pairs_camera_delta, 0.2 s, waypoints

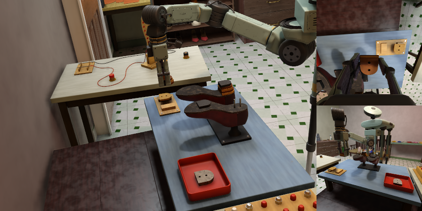R 21 -105 1364, 14 87 48, -10 -47 88, 50. Base. Camera 757, -13 -87 -48

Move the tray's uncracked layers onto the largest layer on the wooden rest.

position x=-5 y=+8 z=+51 rotation rx=+0.3 ry=+0.0 rz=+0.1 grip=-10 | base forward=+0 left=+0 turn_left=+0.0
